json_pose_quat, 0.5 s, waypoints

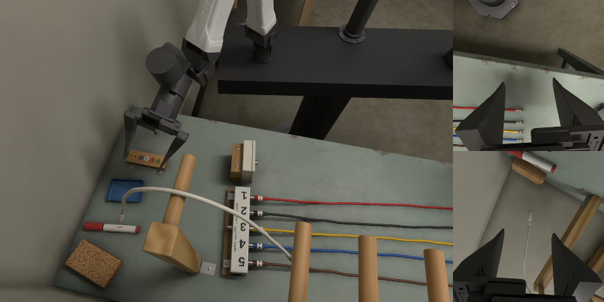R 473 -578 153, 92 -32 -22, 23 91 -36, 75. L 399 298 80, -3 -1 -100, -9 100 -1, 75. Camera 720 -395 702, -45 -1 -89, -3 100 1
{"right": {"position": [0.473, -0.578, 0.153], "rotation": [0.587, -0.019, 0.780, -0.217], "gripper": 0.075}, "left": {"position": [0.399, 0.298, 0.080], "rotation": [0.015, 0.043, -0.999, 0.006], "gripper": 0.075}}

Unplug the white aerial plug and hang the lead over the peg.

{"right": {"position": [0.463, -0.573, 0.152], "rotation": [0.586, -0.018, 0.781, -0.216]}, "left": {"position": [0.399, 0.297, 0.080]}}
